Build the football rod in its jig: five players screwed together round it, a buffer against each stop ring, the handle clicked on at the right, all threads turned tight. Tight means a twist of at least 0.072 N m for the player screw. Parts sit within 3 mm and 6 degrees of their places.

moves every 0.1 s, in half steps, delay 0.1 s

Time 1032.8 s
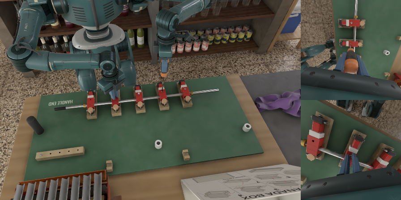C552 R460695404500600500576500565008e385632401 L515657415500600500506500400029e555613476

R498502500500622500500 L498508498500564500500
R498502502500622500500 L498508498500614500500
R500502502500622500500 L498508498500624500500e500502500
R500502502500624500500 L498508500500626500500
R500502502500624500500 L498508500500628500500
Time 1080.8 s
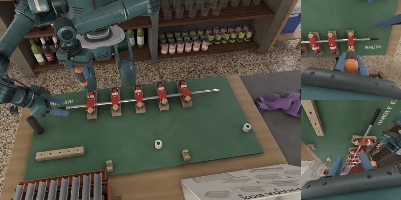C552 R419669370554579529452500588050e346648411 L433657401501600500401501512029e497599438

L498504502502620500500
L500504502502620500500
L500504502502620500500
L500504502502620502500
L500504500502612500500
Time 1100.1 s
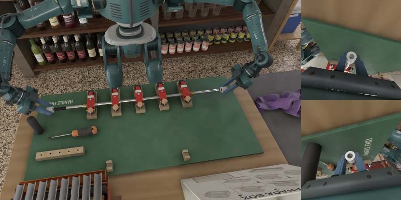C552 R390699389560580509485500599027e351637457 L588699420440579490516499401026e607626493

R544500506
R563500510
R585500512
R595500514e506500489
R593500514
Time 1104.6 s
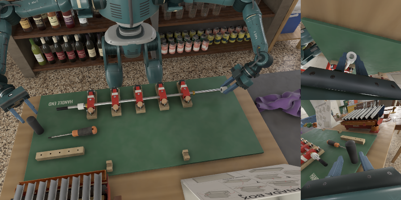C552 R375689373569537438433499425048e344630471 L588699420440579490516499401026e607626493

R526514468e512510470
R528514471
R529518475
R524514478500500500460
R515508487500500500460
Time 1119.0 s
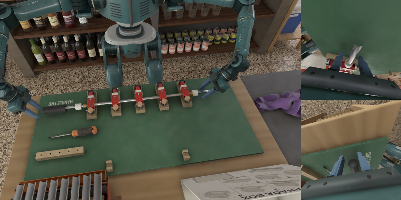C552 R375700387536593505485500599045e350625455 L562700417440579491515500401045e606626489

hold
R510500502 L492498499
R526502505 L478498498
R542504506e501492496 L467498494e498492487
R553506508 L463498493
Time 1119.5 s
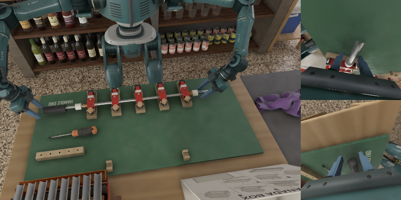C552 R379700388536593505485500599048e350625455 L559700416440579491515500401045e606626488

R559504509 L471498494
R561504510 L486500499
R555504508
R550504507
R533504506 L500500500
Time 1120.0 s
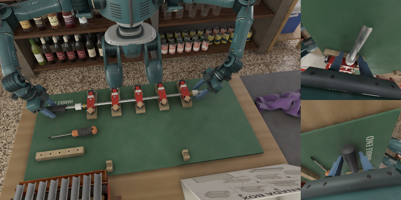C552 R393701390536593505485500599048e351624453 L555700415440579491515500401045e605625486

R516502503
R504500501
hold
R500500500500500500460 L500500500500500500460
R500500500500500500460 L500500500500500500460
R500500500500500500460 L500500500500500500460
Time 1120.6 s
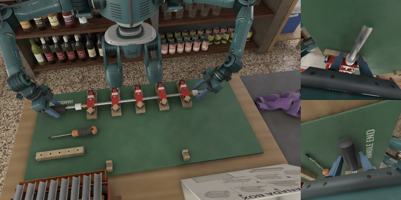C552 R397702390536593505485500599044e351624453 L555700415440579491515500401043e605625486

R500500500500500500465 L500500500500500500466
hold
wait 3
R496500499
R492500499
R490500498
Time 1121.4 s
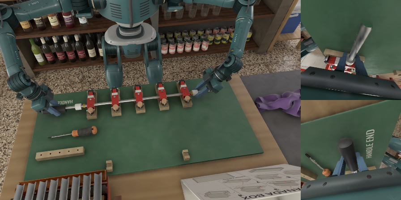C552 R397702390536593505485500599031e351624453 L555700415440579491515500401025e605625486

R492500499
hold
hold
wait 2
R504500499 L504500501
R508500500 L508500501
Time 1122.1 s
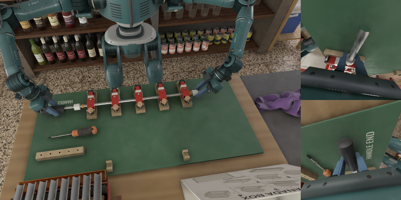C552 R396702390536593505485500599031e351624453 L555700415440579491515500401025e605625486

R512500500 L510500502
R514500501 L510500502
R512500500 L510500502
R512500500 L508500501
R514500501 L506502501
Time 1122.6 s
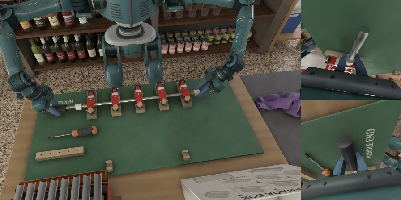C552 R397702390536593505485500599031e351624453 L557700416440579491515500401025e606625487

R514500501
hold
hold
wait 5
R500500498 L496500499
R496500499 L490500498
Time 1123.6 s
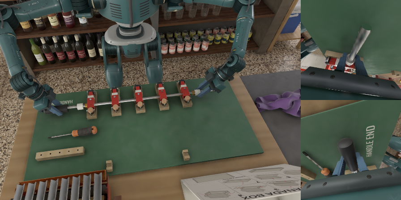C552 R399702391536593505485500599031e352624452 L557700416440579491515500401025e606625487

R492500499 L488500498
R490500498 L488500498
R492500499
hold
hold
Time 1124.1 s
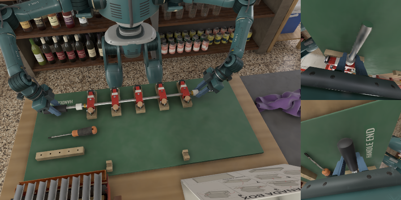C552 R398702390536593505485501599031e351624453 L555700416440579491515500401025e605625486

hold
hold
hold
hold
R498500500
R496500499
R494500499
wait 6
R500500500500500500521 L500500500500500500519
hold
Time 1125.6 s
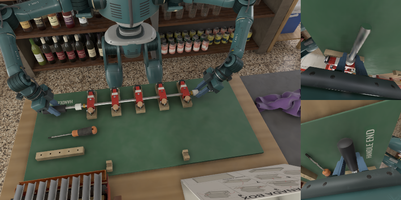C552 R397702390536593505485501599031e351624453 L555700416440579491515500401025e605625486

hold
hold
hold
hold
hold
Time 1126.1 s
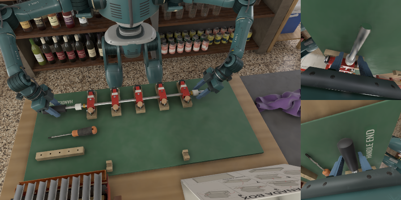C552 R397702390536593505485501599048e351624453 L555700416440579491515500401044e605625486

hold
R498488500 L504490501
R492468499 L514472503
R484442497 L524448504
R480422498 L531428508
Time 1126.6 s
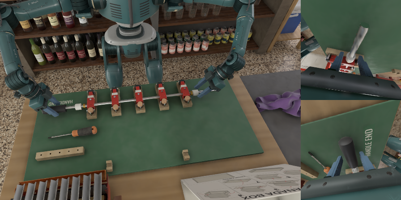C552 R396697390536593505485501599052e351624454 L557696416440579491515500401044e606624488

R480406506 L528412513
R485396515 L520400522500500502500
R488404522 L510408524
R490424519500498498500 L504426521
R496452511 L502454513
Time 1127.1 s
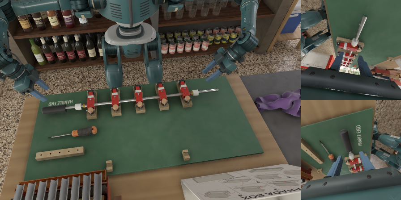C552 R392673393536593504486501599052e347620461 L562673421439579490515499401044e608620498

R499480504 L501480506
hold
R500500500
R500500500
R508508500500500500494
R523520498e506494489
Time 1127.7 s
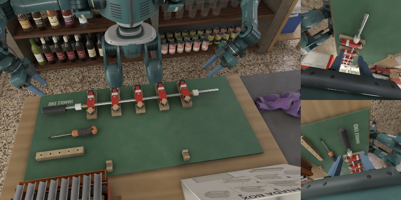C552 R391669394537593505485501599052e347620462 L562669422439579490515500401044e608620501

R547540499500500502500
R568558497
R582572497500500502500
R586574496500500502500
R578566498500502502500
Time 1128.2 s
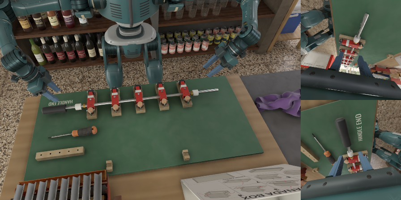C552 R404680393535593505485501599046e350619456 L562669422439579490515500401044e608620501

R557550499500502502500
R533528498
R514512499
hold
hold
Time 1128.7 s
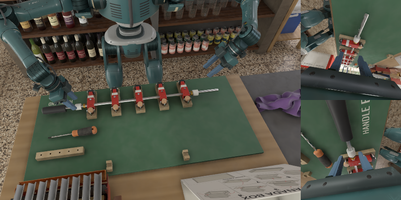C552 R417692393534594505485500599046e355621448 L562669422439579490515500401044e608620501

hold
hold
R504518503
R509536506
R511544504
R512536502500498500500e509506485
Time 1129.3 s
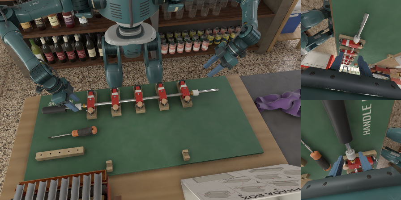C552 R418695393534594505486500599046e355622447 L562669422439579490515500401044e608620501

R508522501e508500487
R504506501500500500500
R500500500
L500500500
R500500500500500500460
R500500500500500500460
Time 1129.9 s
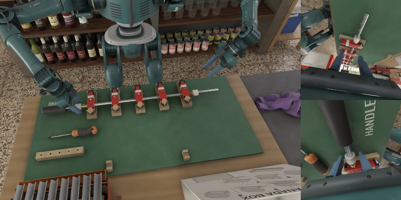C552 R420700394534594505485500599046e356623445 L562669422439579490515500401044e608620501

R500500500500500500460
R500500500500500500464
hold
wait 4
R504500501
R508500501
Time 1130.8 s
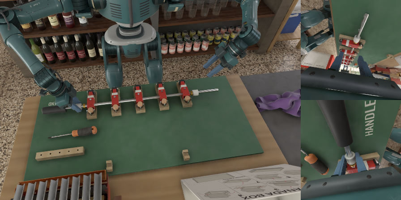C552 R420700394534594505485500599027e356623445 L562669422439579490515500401044e608620501

R512500500
R512500500
hold
hold
hold
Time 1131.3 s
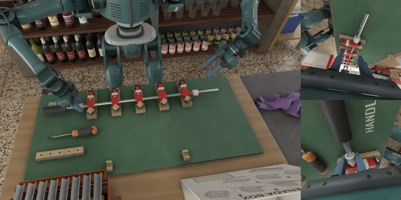C552 R422700394534594505485500599027e357623444 L562669422439579490515500401044e608620501

hold
hold
R500500500500500500519
hold
hold
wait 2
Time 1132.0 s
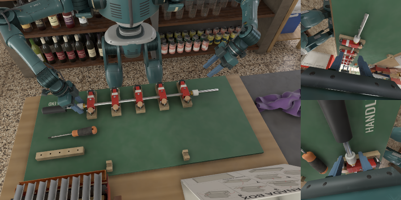C552 R422700394534594505485500599046e357623444 L562669422439579490515500401044e608620501

hold
R496488499
R490468500
R480446500
R471428503
R464414507
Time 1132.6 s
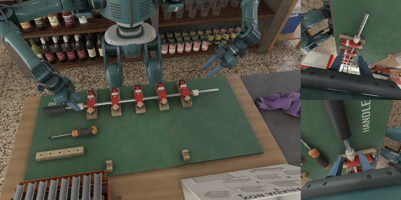C552 R419692394534594505485500599046e356621446 L562669422439579490515500401044e608620501

R460406517
R459412521
R468430518
R479456512
hold
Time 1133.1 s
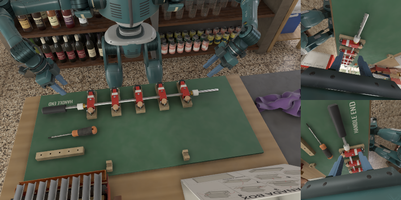C552 R410671398534594505485501599046e349618457 L562669422439579490515500401044e608620501

hold
hold
R500500500
hold
hold
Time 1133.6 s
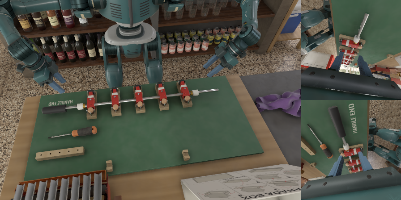C552 R410670399534594505485500599046e349618458 L562669422439579490515500401044e608620501

hold
hold
hold
hold
hold
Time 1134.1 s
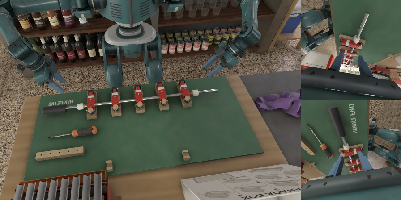C552 R410670399534594505485500599046e349618458 L562669422439579490515500401044e608620501

done
